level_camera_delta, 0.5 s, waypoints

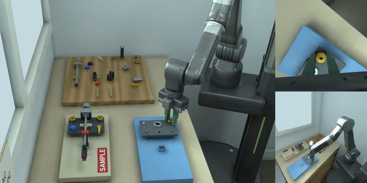R 160 820 1047, 0 100 1, 73 1 -69, 24. Base. Camera 888, 2 55 83, 100 -4 0

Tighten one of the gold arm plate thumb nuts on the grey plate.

R500500499500601501476 B500500500
